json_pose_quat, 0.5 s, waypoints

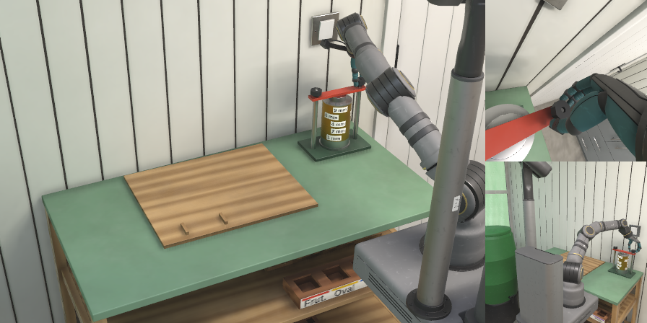R 635 -109 198, -1 1 -100, 52 -85 -1, 31, tips 12 16 104, 18 61 106, 3 60 106. Base. Camera -918 964 1096, 77 -36 -53, -42 -91 -1
{"arm": {"position": [0.635, -0.109, 0.198], "rotation": [0.004, -0.963, -0.270, 0.002], "gripper": 0.031, "thumb": [0.012, 0.016, 0.104], "index": [0.018, 0.061, 0.106], "middle": [0.003, 0.060, 0.106]}, "base": [0.000, 0.000, 0.000]}

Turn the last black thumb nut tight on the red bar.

{"arm": {"position": [0.634, -0.108, 0.197], "rotation": [0.004, -0.656, -0.754, 0.002], "gripper": 0.042, "thumb": [0.013, 0.012, 0.104], "index": [0.018, 0.066, 0.106], "middle": [0.003, 0.067, 0.106]}}
